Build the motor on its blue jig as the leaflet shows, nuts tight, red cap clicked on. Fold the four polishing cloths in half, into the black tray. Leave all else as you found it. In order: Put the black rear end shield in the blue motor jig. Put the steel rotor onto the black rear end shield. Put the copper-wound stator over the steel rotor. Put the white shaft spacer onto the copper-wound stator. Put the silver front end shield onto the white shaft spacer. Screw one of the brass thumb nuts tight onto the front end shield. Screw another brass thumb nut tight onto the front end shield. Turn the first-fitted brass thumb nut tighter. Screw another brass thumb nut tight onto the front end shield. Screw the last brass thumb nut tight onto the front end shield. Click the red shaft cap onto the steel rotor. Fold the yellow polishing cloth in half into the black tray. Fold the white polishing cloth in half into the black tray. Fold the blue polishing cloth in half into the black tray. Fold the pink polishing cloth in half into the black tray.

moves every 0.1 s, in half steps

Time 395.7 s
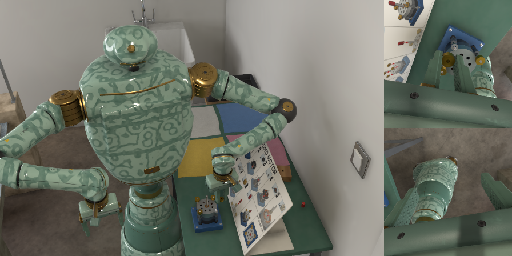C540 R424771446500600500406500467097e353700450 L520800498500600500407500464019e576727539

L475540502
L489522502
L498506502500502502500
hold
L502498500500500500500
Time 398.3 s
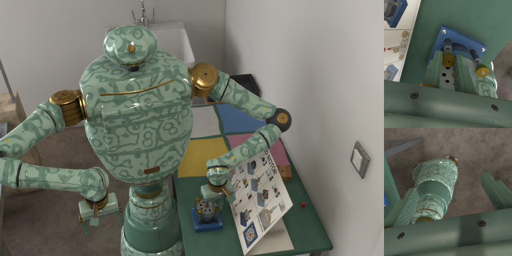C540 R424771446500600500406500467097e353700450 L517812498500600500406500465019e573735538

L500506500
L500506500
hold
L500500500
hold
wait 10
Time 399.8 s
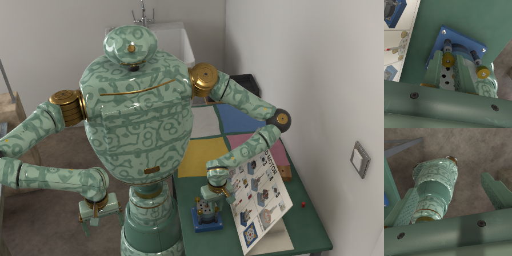C540 R424771446500600500406500467097e353700450 L517813499500600500406500465019e573735538

L500500500498506500500
L500500500498518500500
L500500500500528500500
L500500500500530500500
L500500500500530500500
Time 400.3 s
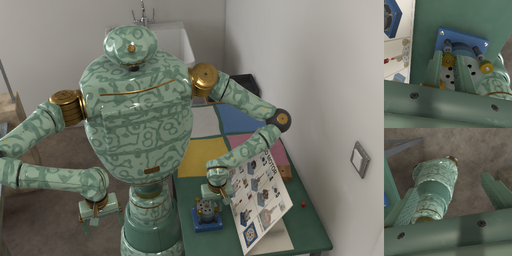C540 R424771446500600500406500467097e353700450 L517813499500600500401500485019e573735538

L500500500500530500500
L500500500500532500500
L500500500500532500500
L500500500498530500500
L500500500498530500500
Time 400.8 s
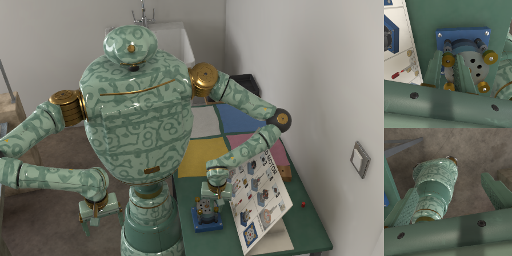C540 R424771446500600500406500467097e353700450 L517813499501600500401501514019e573734537

L500500500500530500500
L500500500500532500500
L500500500500532500500
L502500500500530500500
L502500500500530500500
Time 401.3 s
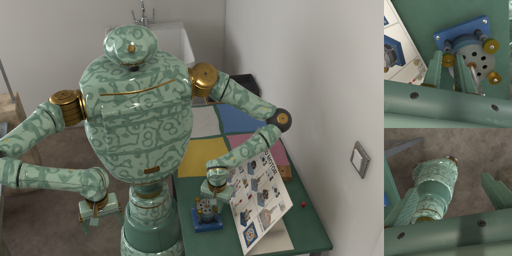C540 R424771446500600500406500467097e353700450 L517813499501600500409501542019e573734537

L500500500500530500500
L500500500500530500500
L500500500500532500500
L500500500500526500500
hold
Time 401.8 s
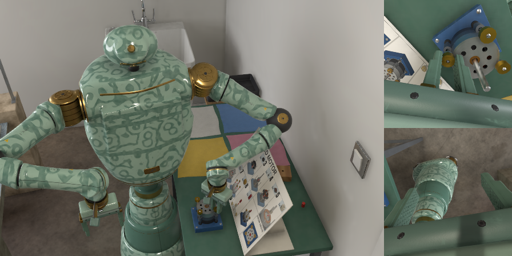C540 R424771446500600500406500467097e353700450 L517813499501600500423500564019e573733536

hold
L500500500500504500500
L500500500498530500500
L500500500498558502500
L500500500500574500500
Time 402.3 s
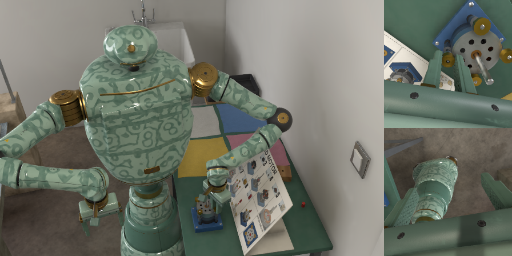C540 R424771446500600500406500467097e353700450 L517813499500600500444500583019e573733536

L500500500500578500500
L500500500500578500500
L500500500498578500500
L500500500498578500500
L500500500498578500500
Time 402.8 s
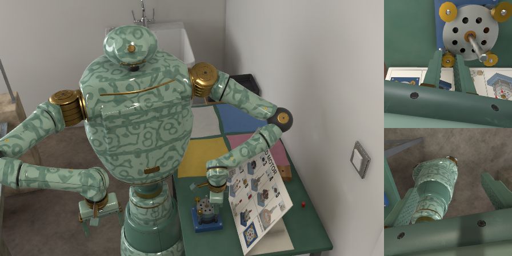C540 R424771446500600500406500467097e353700450 L517813499500600500514500599019e573732535

L500500500500576500500
L500500500500578500500
L500500500498578500500
L500500500498578500500
L500500500498578502500
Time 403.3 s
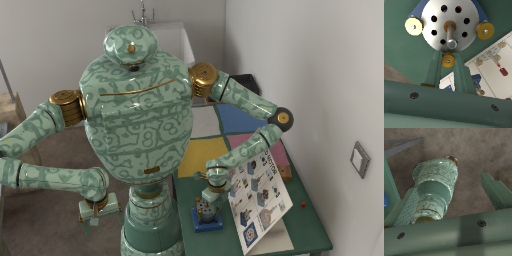C540 R424771446500600500406500467097e353700450 L517813499501600500576500565019e574730533

L500500500500578502500
L500500500500578500500
L500500500498578500500
L500500500498578500500
L500500500498578500500
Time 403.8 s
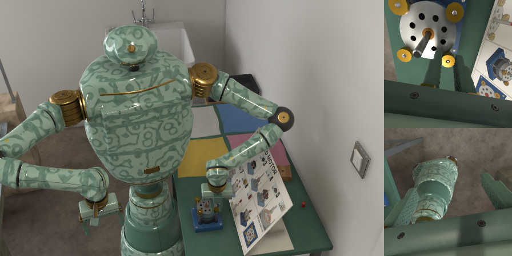C540 R424771446500600500406500467097e353700450 L517813499501600500600499497019e574729532

L500500500500578500500
L500500500500578500500
L500500500500578502500
L500500500500578502500
L500500500498578500500
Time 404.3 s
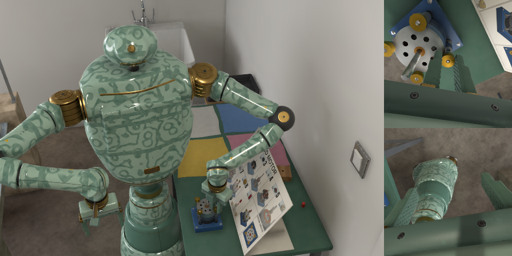C540 R424771446500600500406500467097e353700450 L517813499500600500573500432019e574727530

L500500500498574500500
L500500500500548500500
L500500502500518500500
hold
hold
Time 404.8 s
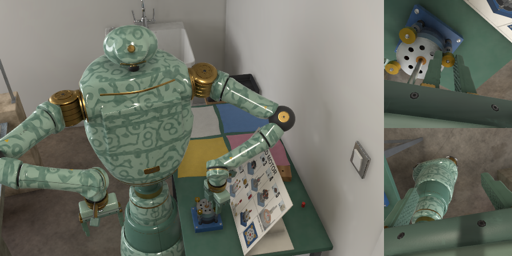C540 R424771446500600500406500467097e353700450 L517813498500600500551499414019e574726529

L500500500500500500512
hold
hold
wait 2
L500498502500478500500
L500498502500430500500
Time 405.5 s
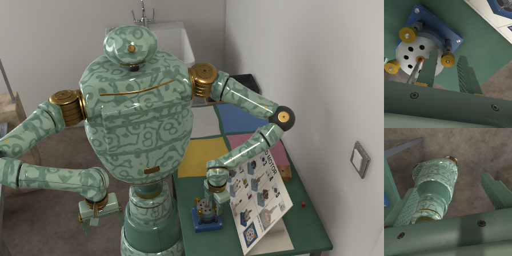C540 R424771446500600500406500467097e353700450 L517813499500600500556500417031e574726530

L500500500500394500500
L500500500502382500500
L500500500502378500500
L500500502500378498500
L500498500500380498500
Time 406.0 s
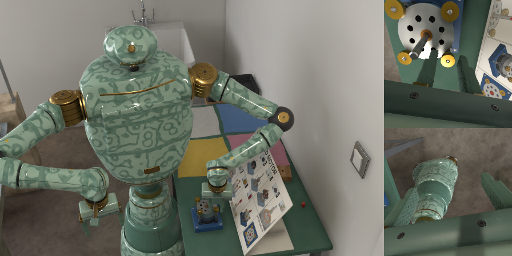C540 R424771446500600500406500467097e353700450 L517813499501600500600499507031e574729532

L498498500500378500500
L500500502502380500500
L500500502502380500500
L500500500502378500500
L500500500500380500500
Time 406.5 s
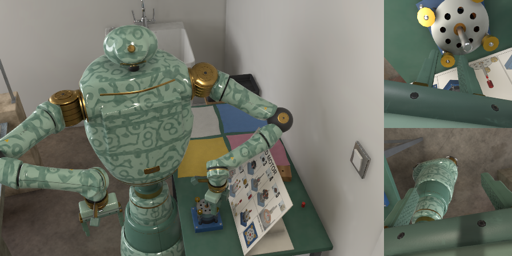C540 R424771446500600500406500467097e353700450 L517813499500600500536500593031e573732535

L500500500500380498500
L498498500502380498500
L498500502502402500500
L500500500500448500500
hold
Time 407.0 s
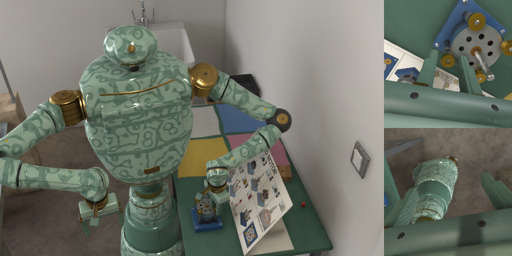C540 R424771446500600500406500467097e353700450 L517813499500600500450500587031e573734537

hold
hold
hold
L500498502500500500493
hold
L500500500500500500493
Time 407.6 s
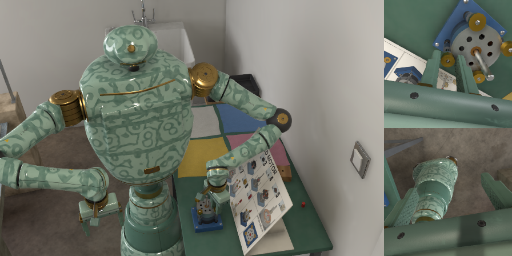C540 R424771446500600500406500467097e353700450 L517813499500600500449500586024e573734537

hold
L500500500500500500493
hold
hold
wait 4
L500500500500516500500
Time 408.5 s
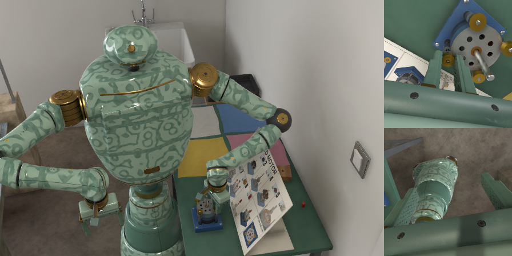C540 R424771446500600500406500467097e353700450 L517813499500600500451500587019e573734537

L500500500500546500500
L500500500498570500500
L500500500498580500500
L500500500500580500500
L500500500500580500500
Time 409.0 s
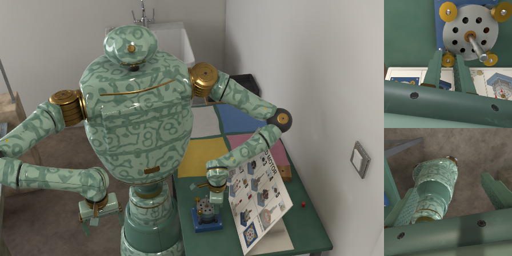C540 R424771446500600500406500467097e353700450 L517813499501600500514500599019e573733536

L500500500498580502500
L500500500498580502500
L500500500498580500500
L500500500498580500500
L500500500500580500500
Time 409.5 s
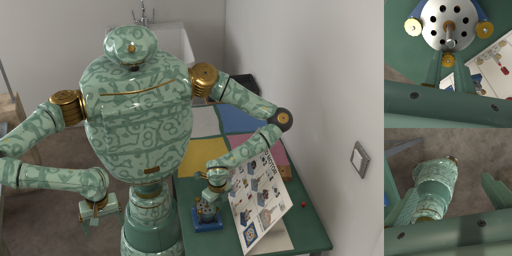C540 R424771446500600500406500467097e353700450 L517813499501600500578500563019e573732535

L500500500500578500500
L500500502498580500500
L500500502498580500500
L500500502500580502500
L500500502500580502500
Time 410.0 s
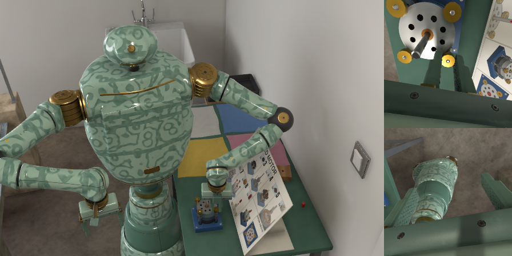C540 R424771446500600500406500467097e353700450 L517813499501600500600499493019e574730533

L500500502500580500500
L500500502500580500500
L500500502500580500500
L500500500500580500500
L500498500498580500500
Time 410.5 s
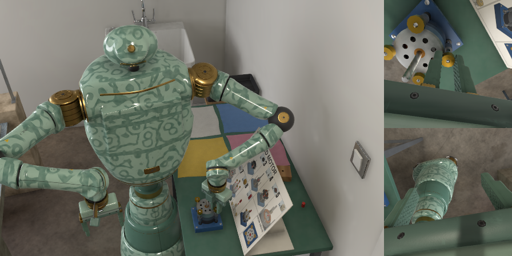C540 R424771446500600500406500467097e353700450 L517813499501600500569499427019e574728531

L500498500498566502500
L500498500500534500500
hold
hold
L500500500500500500512
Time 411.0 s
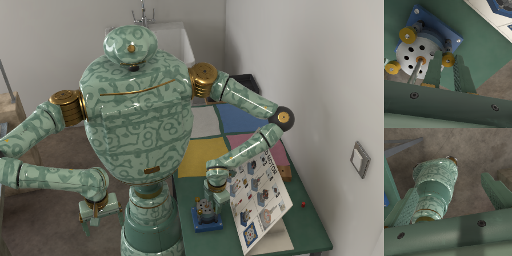C540 R424771446500600500406500467097e353700450 L517813498501600500551499414024e574728531

hold
hold
hold
L500498502500478500500
L500498502500430500500
L500500500500394500500
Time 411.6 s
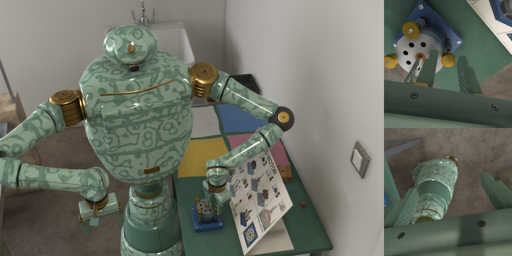C540 R424771446500600500406500467097e353700450 L517813499501600500569499428031e574728532

L500500500502382500500
L500500502502380500500
L500498500500380498500
L498498500500378498500
L498500502502380500500
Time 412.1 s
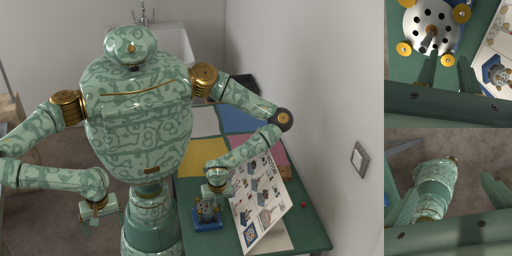C540 R424771446500600500406500467097e353700450 L517813498501600500595499530031e573731534

L500500502502380500500
L502500500500380500500
L500500500500378500500
L498498500500378500500
L500500502502380500500
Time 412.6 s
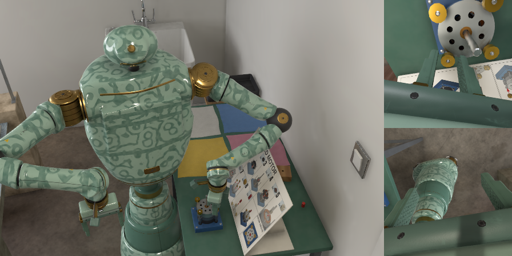C540 R424771446500600500406500467097e353700450 L517813499500600500515500599031e573734537

L500500500502378500500
L500500500502402500500
L500500500500448500500
hold
L500498500
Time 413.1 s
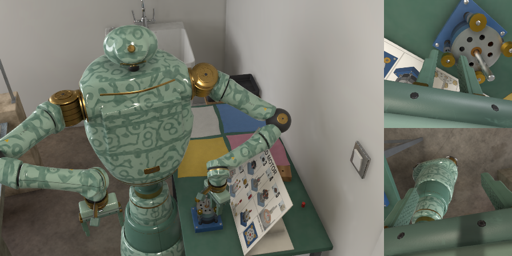C540 R424771446500600500406500467097e353700450 L517813499500600500449500586031e573735538

hold
hold
hold
L500500500500500500493
hold
L500500502500500500493
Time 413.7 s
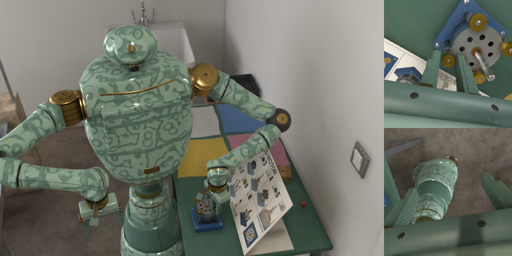C540 R424771446500600500406500467097e353700450 L517813499500600500449500586019e573735538

hold
L500498500500500500493
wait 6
L500498500500516500500
L500498500500546500500
L500498500500570500500
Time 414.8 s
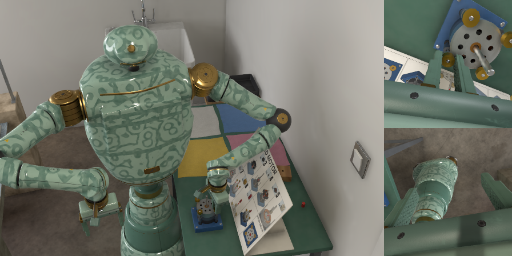C540 R424771446500600500406500467097e353700450 L517813499500600500470500595019e573735538

L500498500498578500500
L500500500498580500500
L500500500498580500500
L500500500498580500500
L500498500498582500500
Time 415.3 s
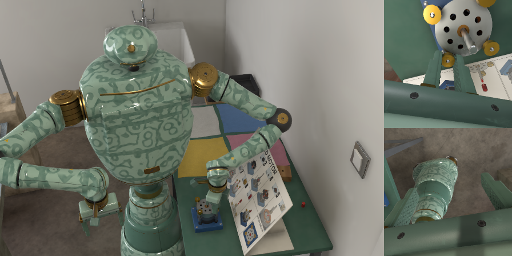C540 R424771446500600500406500467097e353700450 L517813499500600500542500591019e573734537

L500498500498580500500
L500498500498580500500
L500498500498580500500
L500498500498580500500
L500498500498582500500
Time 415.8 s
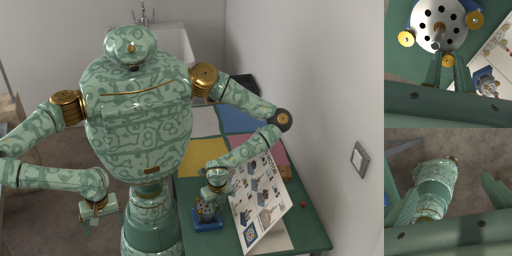C540 R424771446500600500406500467097e353700450 L517813499501600500593499537019e573733535

L500498500498580500500
L500500500500578500500
L500500500500580500500
L500500502500580502500
L500498502500580502500
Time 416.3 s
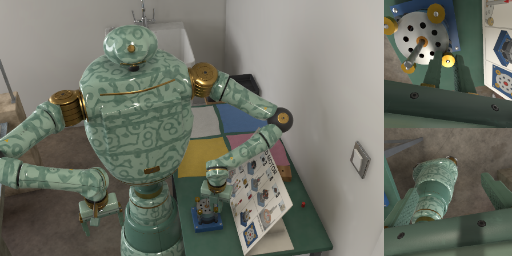C540 R424771446500600500406500467097e353700450 L517813499501600500593499464019e573731534

L500498502500580500500
L500498502498580500500
L500498502498580502500
L500498502500566500500
L500498502500534500500
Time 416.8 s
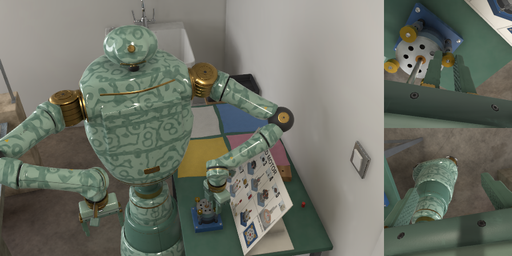C540 R424771446500600500406500467097e353700450 L517813499501600499552499414019e574729533

hold
hold
L500500502500500500512
hold
L500498500
hold
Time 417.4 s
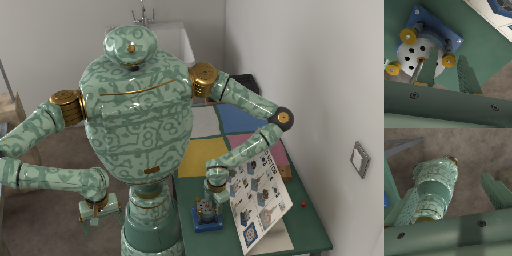C540 R424771446500600500406500467097e353700450 L517813499501600499550499414031e574729533

hold
hold
L500500500500478500500
L500500500500430500500
L500500500500394500500
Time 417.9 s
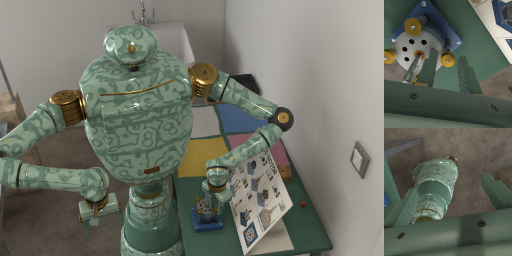C540 R424771446500600500406500467097e353700450 L517813499501600499576499435031e574730533

L500500502502380500500
L500500502502378500500
L500500502500380498500
L500498500500380498500
L498498500500380500500
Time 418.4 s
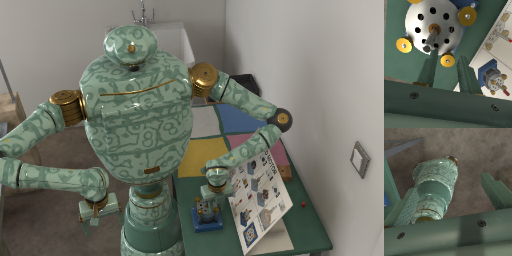C540 R424771446500600500406500467097e353700450 L517813499501600500592499540031e573733535

L500500500502378500500
L500500500502378500500
L500500500500380500500
L498500502500382500500
L500498500502378500500
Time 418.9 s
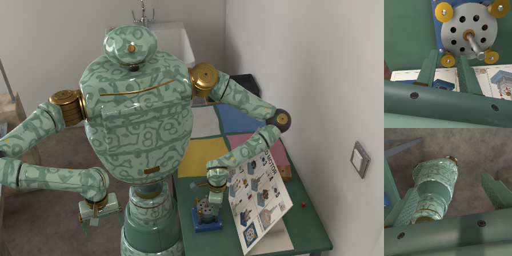C540 R424771446500600500406500467097e353700450 L517813499500600500504500600031e573735538

L500498500502380500500
L500500500500402500500
L500500502500448500500
hold
hold
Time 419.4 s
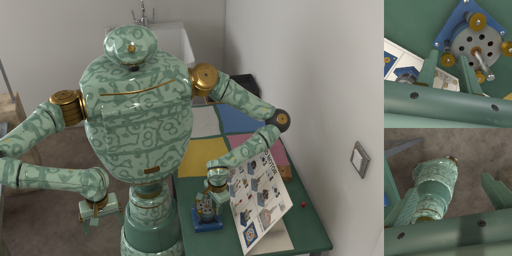C540 R424771446500600500406500467097e353700450 L517813499500600500449500586031e573737539

hold
L498500500
hold
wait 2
L500498500500500500493
hold
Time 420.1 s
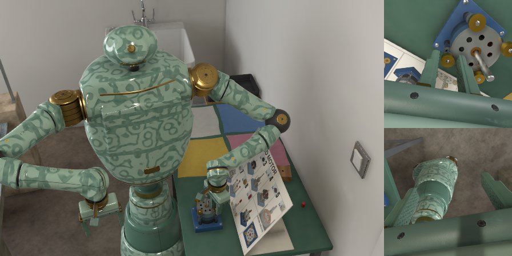C540 R424771446500600500406500467097e353700450 L517813499500600500449500586024e573737539

L500500500500500500493
hold
L500500502500500500493
hold
hold
L500500502500500500504
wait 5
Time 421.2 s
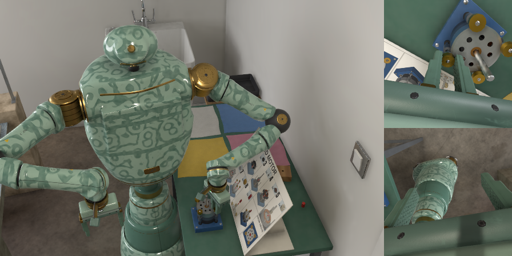C540 R424771446500600500406500467097e353700450 L517813499500600500449500586019e573737539

L500500502500516500500
L500500502500546500500
L500500500500570500500
L500500500500578500500
L500500500498580500500
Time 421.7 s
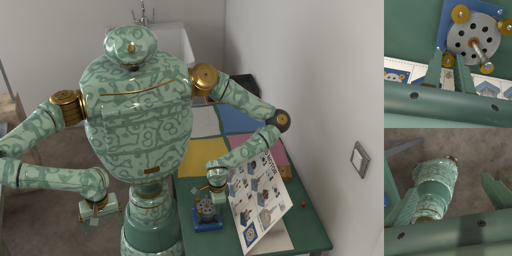C540 R424771446500600500406500467097e353700450 L517813499500600501491499600019e573736538

L502500500498580500500
L502498500498580500500
L500498500498580500500
L500498500498580500500
L500498500498580500500
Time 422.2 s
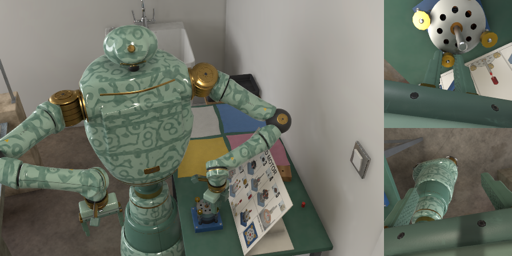C540 R424771446500600500406500467097e353700450 L517813499501600501562499579019e573735537

L500498500498580500500
L500498500498580500500
L500498500500580500500
L500498500500580500500
L500498500498580500500
